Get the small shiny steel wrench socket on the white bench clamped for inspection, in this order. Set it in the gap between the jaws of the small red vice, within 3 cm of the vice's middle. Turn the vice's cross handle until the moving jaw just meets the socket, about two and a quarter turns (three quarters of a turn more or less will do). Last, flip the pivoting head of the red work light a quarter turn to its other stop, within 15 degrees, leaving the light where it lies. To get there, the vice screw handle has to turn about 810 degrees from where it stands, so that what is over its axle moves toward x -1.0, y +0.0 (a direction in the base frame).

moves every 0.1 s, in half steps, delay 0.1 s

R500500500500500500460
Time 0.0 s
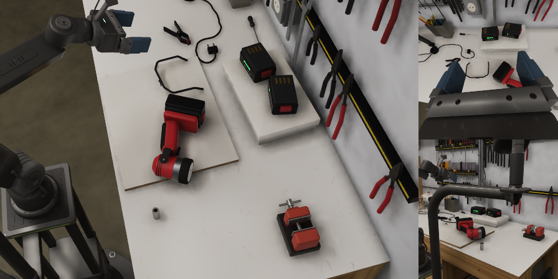C556 R458708472582540540546495411094

R501506489502508501460
R505516475501520503460
R508532454503530504500
R511548435503538506460
R512556422505546507465
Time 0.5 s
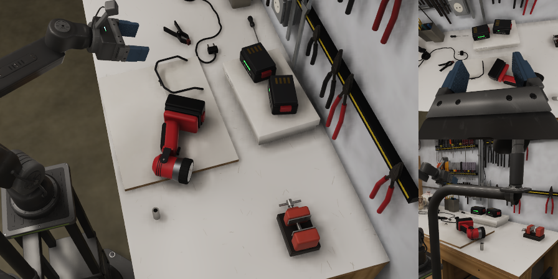C556 R459714463587542524528498404070

R512560417505552507500
R511560415505558507500
R511562415507562508500
R509562415506564510500
R506562416506566510500
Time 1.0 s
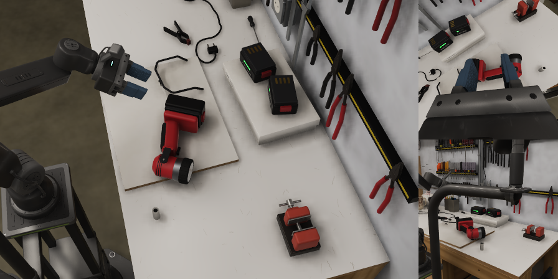C556 R462730441585548481476504403044

R506562416508568511500
R505564418508568511500
R504564420506566510500
R503564421506564510500
R502564423507562508500
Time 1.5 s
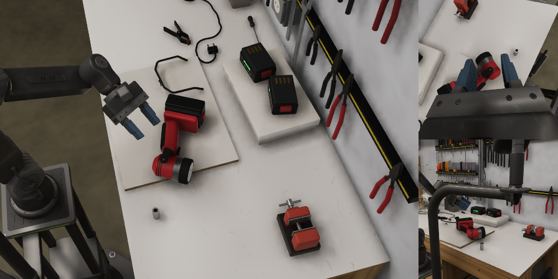C556 R463745421560557443429505430044

R500564427507558508500
R501566429505552507500
R503568430505548507500
R504568436503540506500
R505564443502530505500
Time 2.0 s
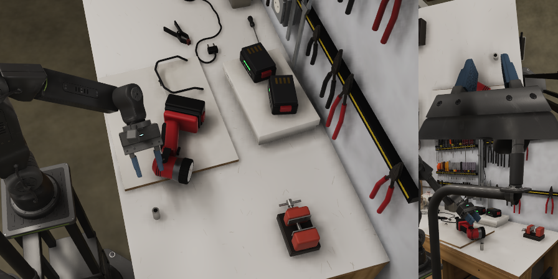C556 R463762402523563426404501472044

R504552456503520504500
R502536471
R502520488
R502508497
hold
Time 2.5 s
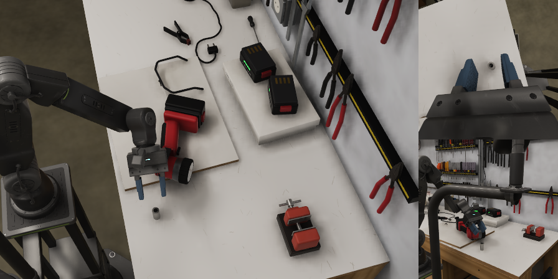C556 R464772394512565425401500484044

R500500500
hold
R499504497500500500489
R501520489
R504536481
R505550480
R503552483
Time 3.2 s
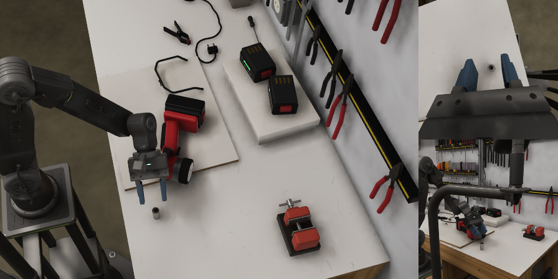C556 R464776391512564425401500484043

R501542489
R500528496
hold
R500504500
R500500500500500500480
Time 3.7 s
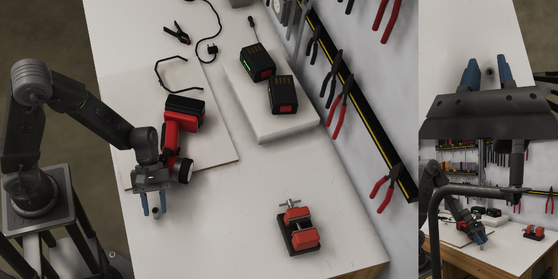C556 R464786389512564425401500484033

hold
hold
hold
hold
hold
hold
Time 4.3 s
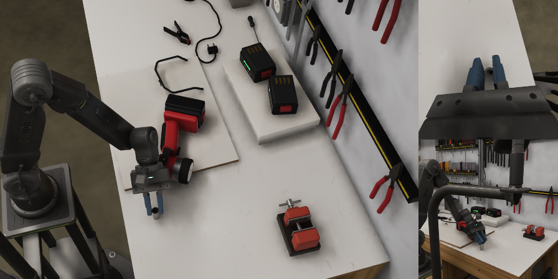C556 R464786389512564425401500484017

R500500500500500500493
R500500500500500500504
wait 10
R507478499
R517456498
R545438493500498500500
R574432487498496499500
R598438484498494499500
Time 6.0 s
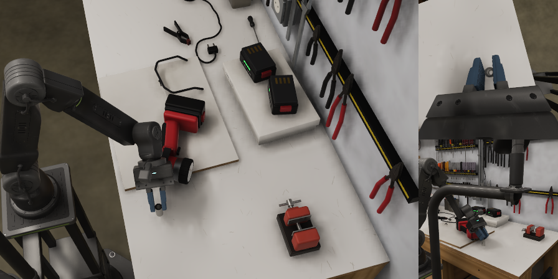C556 R469778388513565425401500483017

R611452482500492500500
R616466481500490500500
R619474480498488499500
R621482481498488499500
R624486480501488498500
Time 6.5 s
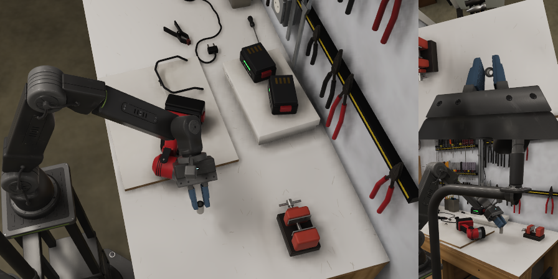C556 R500766383518564426403499475017

R624492480501486498500
R623496482501486498500
R623498482498486499500
R623500482498486499500
R610502484498488499500
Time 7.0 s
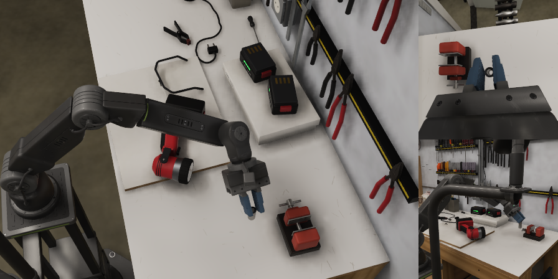C556 R529764378526565428406500466017

R595504487501490498500
R577504490501492498500
R558506491500492500500
R535504495
hold
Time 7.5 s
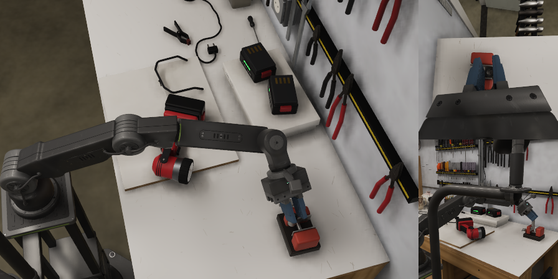C556 R553765374532565431410499457017

R504500500
R502500501
hold
hold
R500510500
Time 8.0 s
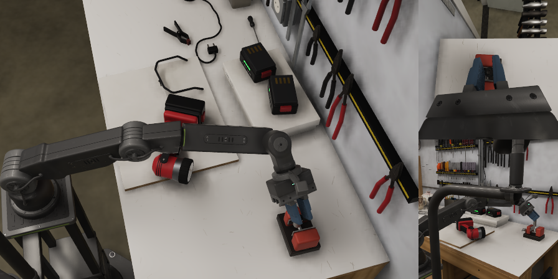C556 R554765374532565431410500457017

R500522500
R500536500
R499544502
R500544500
R500538500
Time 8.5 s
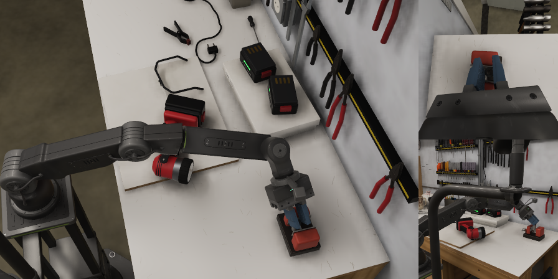C556 R554773374532564431410500457017

R500528500
R500518500500500500511
R500508500
hold
R500502500
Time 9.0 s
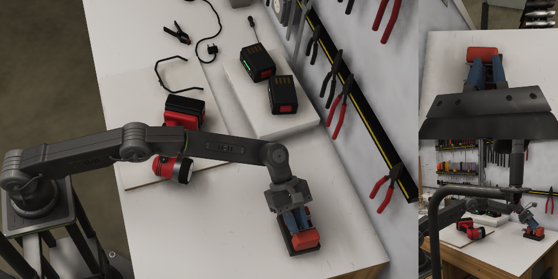C556 R554778374533564431410500457023

hold
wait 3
R500486509504500497536
R495470525509502492500
R493462558522504481500
R489474585536508472500
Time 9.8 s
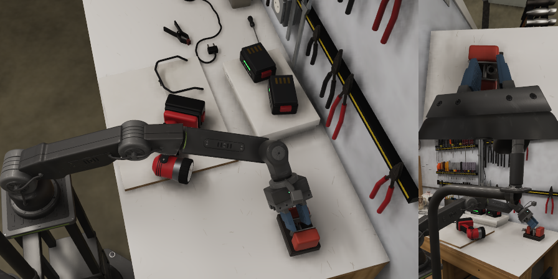C556 R553775376534566433409503458035

R490498600546510466500
R491524589549510466500
R495536557543510469500
R501532523535508474500
R502520505522504485500
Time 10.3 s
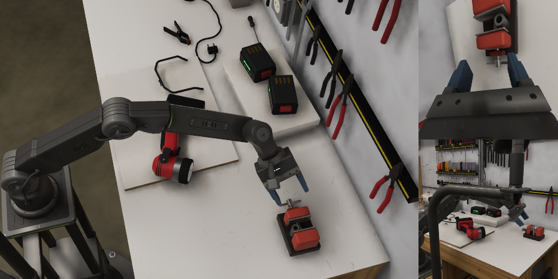C556 R551777397551575457414545476064

hold
hold
hold
hold
R504512500
R511526501
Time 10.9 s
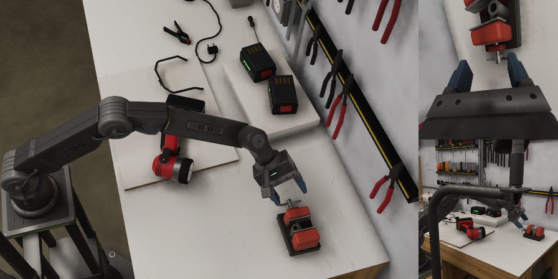C556 R552779398554575462416550480064

R514538503
R518542505
R527544509
R533536507
R509502500
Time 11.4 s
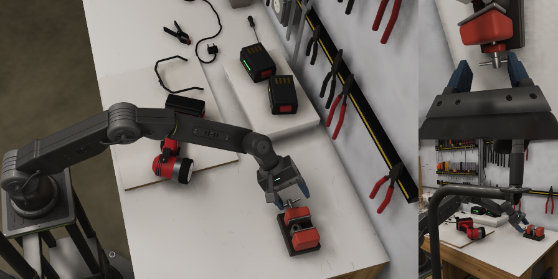C556 R557789399553575462416550480064

R481462494
R476432493
R492430498
R522442506
R546462512
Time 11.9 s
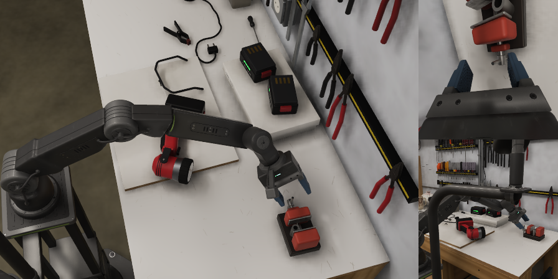C556 R555777398554575462416550480064

R549500514
R538526510
R504530500
R472516493
R456514489
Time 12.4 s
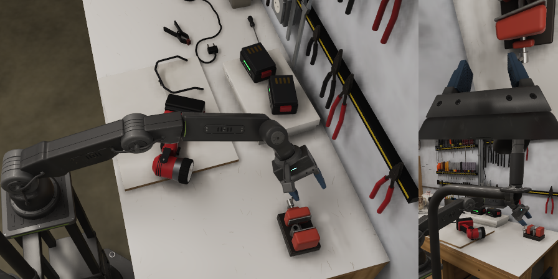C556 R563778400554575462416550480064

R458524490
R472534493
R487540495
R504544500
R520538505
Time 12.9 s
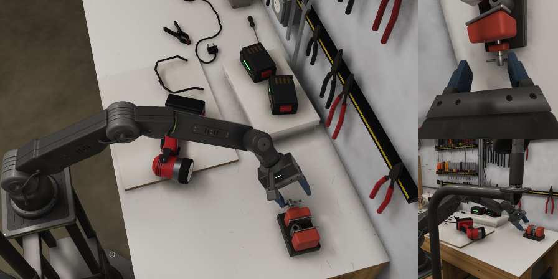C556 R555786398554575462416550480064

R520524505
R511510501
hold
hold
hold
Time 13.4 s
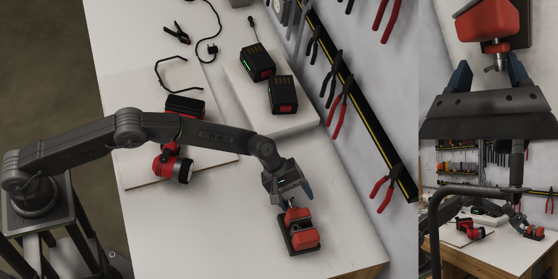C556 R558790399553575462416550480064

R490478497
R480456495500502500500
R482438495
R496436500
R522444506
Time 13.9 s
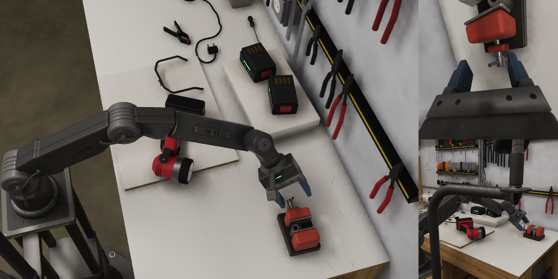C556 R555782398553575461415550481064

R546462512
R550498512
R538524510
R509528500
R481516494499500497500
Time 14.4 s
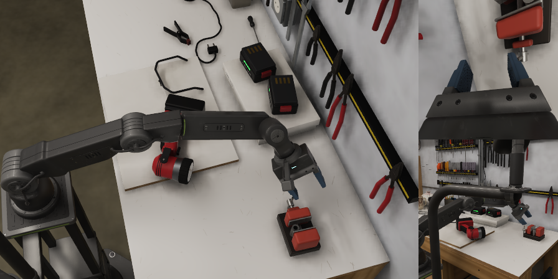C556 R564777400553576461415549481064

R462510490
R458520490
R465530492
R480540495
R498546499
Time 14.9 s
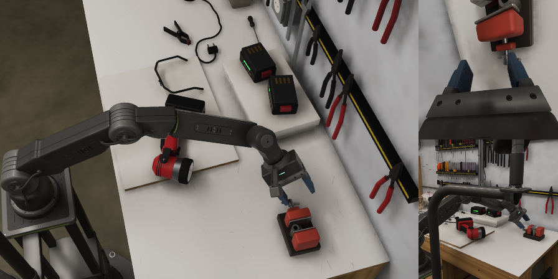C556 R556781399554575461416550480064

R521548503
R521528503
R495486497
R477446496
R481428496
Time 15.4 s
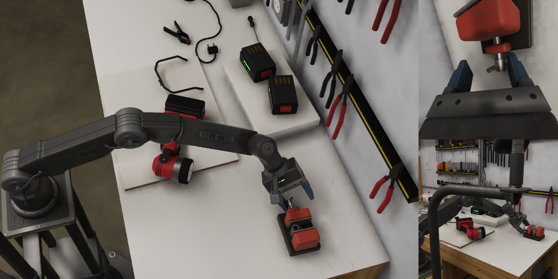C556 R556786399554575461416550481064

R504434500
R533448507
R548476513
R548510513
R528528507
